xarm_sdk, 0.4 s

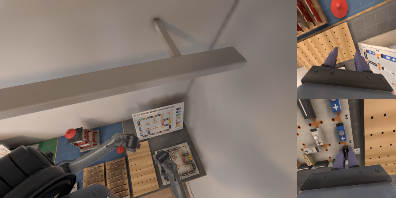R 276 -32 39, 0 0 -100, -73 68 0, 15. L 240 170 131, 0 0 -100, 96 26 0, 52. Base. Camera 216 35 1020, 42 26 -87, 54 -84 0
right.set_servo_cartesian([275.7, -31.7, 39.5, -179.8, 0.2, -132.8])
right.set_gripper_position(135)
left.set_servo_cartesian([240.0, 170.4, 131.0, 180.0, 0.0, 105.4])
left.set_gripper_position(470)
base.move(0.0, 0.0, 0.0)

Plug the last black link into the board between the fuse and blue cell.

right.set_servo_cartesian([275.0, -32.2, 37.4, -179.8, 0.1, -132.8])
right.set_gripper_position(271)
left.set_servo_cartesian([239.9, 170.4, 131.3, 180.0, 0.0, 105.4])
base.move(-0.2, -0.1, 0.0)
